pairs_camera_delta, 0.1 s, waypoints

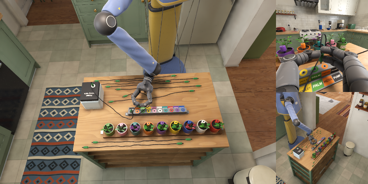R 6 90 1196, -31 88 -37, -94 -23 26, 1, tips 0 -15 159, 15 5 161, -15 12 161. Base. Camera 2071, -4 -50 -87

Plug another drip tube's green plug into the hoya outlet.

position x=-13 y=+22 z=+17 rotation rx=-2.6 ry=-4.4 rz=+2.3 grip=-1 thumb thumb_x=+0 thumb_y=+23 thumb_z=-17 index index_x=+0 index_y=-19 index_z=-14 middle middle_x=+0 middle_y=-21 middle_z=-13 | base forward=+0 left=+0 turn_left=+0.0
